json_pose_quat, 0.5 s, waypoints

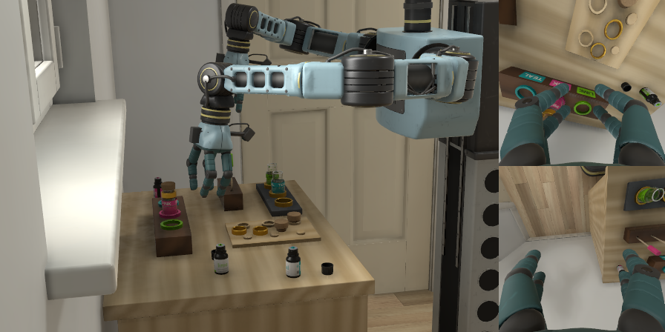R 468 -233 201, 17 -1 -99, 9 100 0, 112, tips 19 -66 131, 19 66 131, -19 66 131, -19 -66 131. L 576 212 108, 16 4 -99, -32 95 -2, 35, tips 18 26 131, 19 -26 132, -19 -25 131, -19 25 131. Base. Camera 684 1572 522, -14 -95 -26, -99 15 -3
{"right": {"position": [0.468, -0.233, 0.201], "rotation": [0.085, 0.042, 0.995, -0.003], "gripper": 0.112, "thumb": [0.019, -0.066, 0.131], "index": [0.019, 0.066, 0.131], "middle": [-0.019, 0.066, 0.131], "ring": [-0.019, -0.066, 0.131]}, "left": {"position": [0.576, 0.212, 0.108], "rotation": [0.082, -0.164, 0.983, 0.006], "gripper": 0.035, "thumb": [0.018, 0.026, 0.131], "index": [0.019, -0.026, 0.132], "middle": [-0.019, -0.025, 0.131], "ring": [-0.019, 0.025, 0.131]}, "base": [0.000, 0.000, 0.000]}

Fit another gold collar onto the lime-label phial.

{"right": {"rotation": [0.086, 0.042, 0.995, -0.004]}, "left": {"position": [0.530, 0.237, 0.056], "rotation": [0.020, -0.380, 0.925, 0.007], "index": [0.019, -0.025, 0.131], "middle": [-0.019, -0.025, 0.130], "ring": [-0.019, 0.025, 0.130]}}
